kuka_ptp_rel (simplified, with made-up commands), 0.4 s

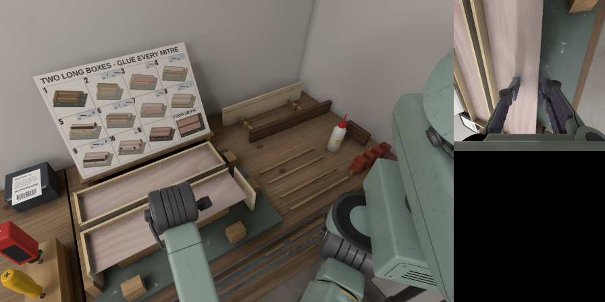R joints -74 87 58 125 76 95 82, 630 39 107, 28 -28 -92, -65 65 -39, 34. Torso joints 597. Base. Camera 414 300 693, 19 -67 -71, -96 -27 -1

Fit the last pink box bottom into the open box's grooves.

PTP_REL {A1 -0.58, A2 1.42, A3 -1.93, A4 -0.33, A5 -2.37, A6 1.29, A7 -1.17}
GRIP(17.5)
